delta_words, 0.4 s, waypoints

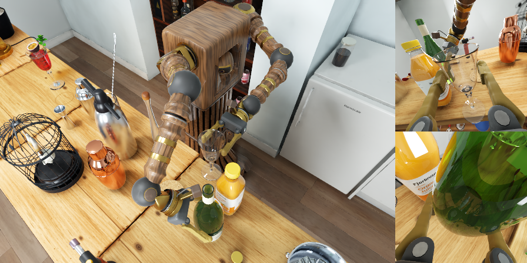R 4 727 249, 74 67 -11, -15 0 -99, 90. L 31 672 472, -63 3 -77, -77 0 63, 66. Camera 1828, -3 79 62, 100 4 0

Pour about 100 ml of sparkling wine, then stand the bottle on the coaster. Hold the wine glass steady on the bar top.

R left 25 up 34 away 8 tipnear 10 ccw 1 tipleft 4 close 31 L right 1 tipaway 0 close 2
